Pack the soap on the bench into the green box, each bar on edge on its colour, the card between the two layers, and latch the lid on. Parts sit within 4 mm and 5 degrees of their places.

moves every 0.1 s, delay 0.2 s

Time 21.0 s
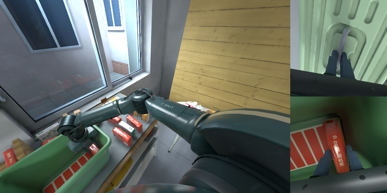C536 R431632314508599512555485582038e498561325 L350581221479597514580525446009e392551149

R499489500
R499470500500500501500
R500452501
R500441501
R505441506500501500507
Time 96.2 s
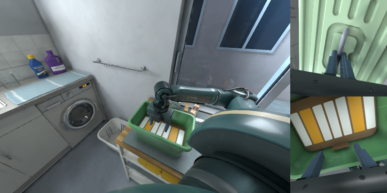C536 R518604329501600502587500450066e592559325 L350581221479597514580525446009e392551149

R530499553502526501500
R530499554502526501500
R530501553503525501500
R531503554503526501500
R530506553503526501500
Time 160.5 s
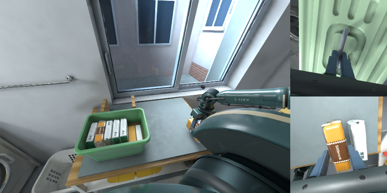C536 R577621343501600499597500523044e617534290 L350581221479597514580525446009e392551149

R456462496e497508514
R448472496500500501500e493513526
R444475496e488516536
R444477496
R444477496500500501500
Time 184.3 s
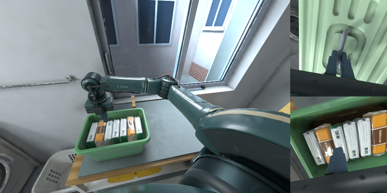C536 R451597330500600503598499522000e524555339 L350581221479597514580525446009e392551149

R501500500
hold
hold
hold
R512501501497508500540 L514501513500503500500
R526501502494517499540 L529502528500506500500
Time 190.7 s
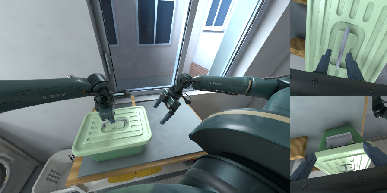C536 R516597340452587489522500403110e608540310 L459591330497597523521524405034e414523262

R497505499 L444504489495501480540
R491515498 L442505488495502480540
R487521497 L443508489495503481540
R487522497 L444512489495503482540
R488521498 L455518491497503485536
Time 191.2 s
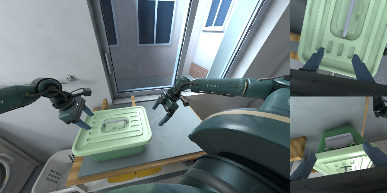C536 R513602340452587489523500403110e607541311 L431593324529594516524509403070e393533246

R488519498 L470526493498502490500
R492514498 L485531496499501495500
R497507499 L495532499
L499524500
L500511500
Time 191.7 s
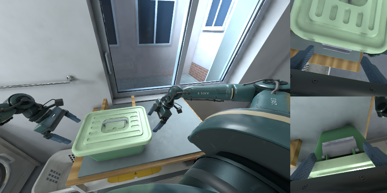C536 R508611338452587488523500403110e603547316 L413606320549586510521500402110e387548239

hold
hold
R494511499 L506510502
R487522498 L512521503
R486523498 L513524503
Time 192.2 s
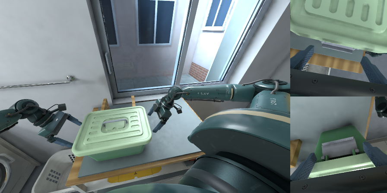C536 R507612338452587489523500403110e603547317 L414611320549587511521500402110e388551240

R489520498 L512521503
R491516498 L509517502
R493513498 L508513501e504505505
R496508499 L504507500e501500502
L501502500
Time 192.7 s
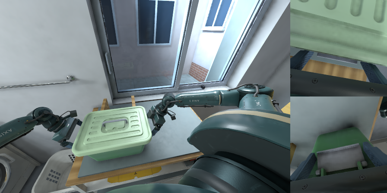C536 R501623337452587489523500403110e597554321 L420623321549587510521500402110e391557243

hold
R500499500501500500487 L500499500500500500487
L500500500
hold
hold
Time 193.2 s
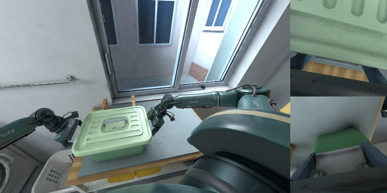C536 R500624336452587489523501403102e597555322 L421623322549587510521500402104e391557243

hold
R500500499499500500496 L500500499500501500496
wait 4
R508498501500500497500 L492499498499501503500
R516496503501500494500 L484497497499501506500
R518492503502501493500 L481492496498500507500
R516489503501500493500 L483489496498500506507
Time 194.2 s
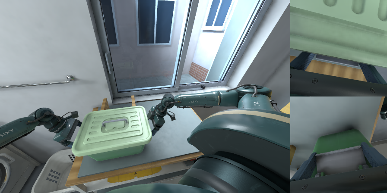C536 R502623337454588490523500403100e597554321 L419623321546588510521500402100e391556243

R513486502501500493507 L486486497498500506505
R511484502501500493505 L489484498497500507507
R507482501501499494500 L493482498498500507505
R504482501501499494500 L496481499498500506500
R500482500502499494500 L500482500498500506500
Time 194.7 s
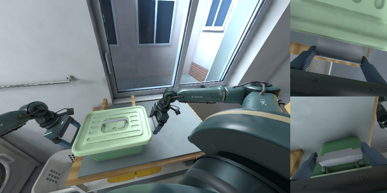C536 R510617339467594493522500402100e599551320 L411616320534594507520500402100e389550242

R498484500502499495500 L503483500499500505500
R498489500 L503489500500500503500
R499495500501499500500 L501495500
hold
hold
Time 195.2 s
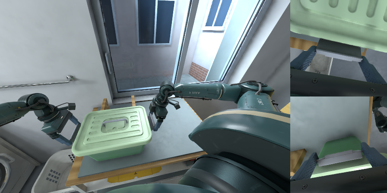C536 R509610339476597495521500402100e596552322 L412610319524597505520500402100e390543243

R500500499500500500500 L500500499500500500500
hold
hold
hold
R500500500 L500500500
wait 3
R500500500500500500510 L500500500500500500510
hold
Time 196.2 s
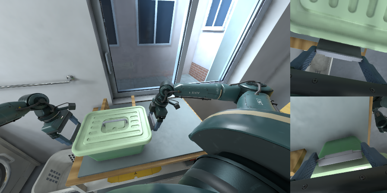C536 R509610339476597495521500402100e596552323 L412610320524597505521500402100e390543243

hold
hold
hold
R503502501500499500500 L497502499
R508505502 L492505498
R511506502 L489506498
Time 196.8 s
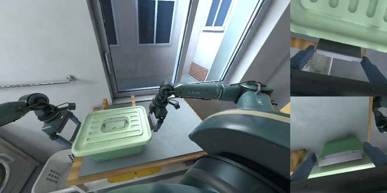C536 R509610339476597495521500402110e596552323 L411610320524597505521500402110e390543243

R511505502500500501460 L489506498500500499460
R508504501 L492504498
L498502499
R499500500
R498500500 L502500501
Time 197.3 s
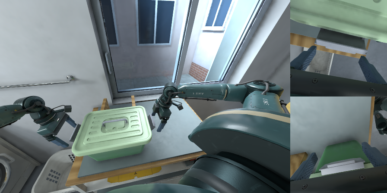C536 R514613340475597495522500402100e599550320 L407612319525597505520500402096e389545242

R497495500 L503496501
R496489499 L505489501
R493486499501499500500 L507485501
R491486498 L508486501
R490488498500500500500 L510489502
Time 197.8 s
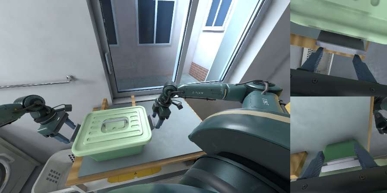C536 R513611340475597495522500402070e599550320 L408610319525597505520500402070e389544242

R489491498 L511491503
R489495498 L511495502
R490498498 L510498502
R488500498 L510500502
R487500498 L511500503
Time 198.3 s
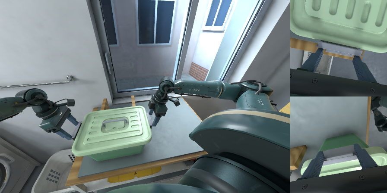C536 R508605339476597495522501402070e595552324 L413605320525597505520500402070e390541243

R486500498 L512500503
R487500498
hold
hold
R503498501500500502500 L496498499500500498500
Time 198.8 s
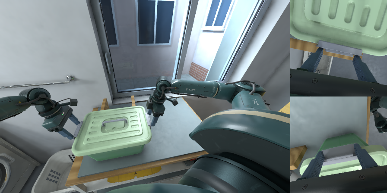C536 R506605339479598496522501402070e592553326 L414604320523597505521500402071e390540245

R518495503500500501500 L482495497500500500500
R528489505500500499500 L471488495
R527482504 L474481494
R524475504 L476475495
R522471505 L477471496
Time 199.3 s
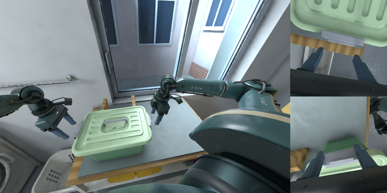C536 R513602340480598496522501402070e598549322 L408602319522597505520500402070e389539242

R519473504 L481473497
R515478503 L485478498
R508488502 L492488499
L497496500
R500500500
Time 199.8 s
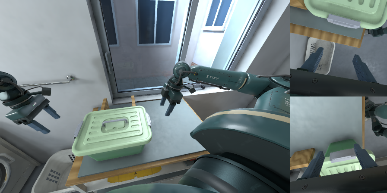C536 R525589342479598496522501402070e605543314 L397588317523597505521500402070e387534239

hold
hold
hold
hold
hold
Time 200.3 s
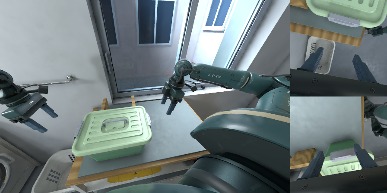C536 R525588342479598496522500402070e605542314 L396587317523597505521500402070e387533239

hold
hold
hold
hold
hold
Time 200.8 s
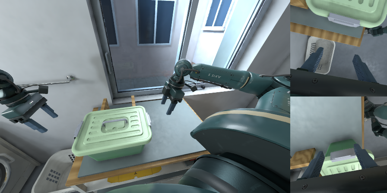C536 R525588342479598496522500402070e605542314 L396587317523597505521500402070e387533239

done
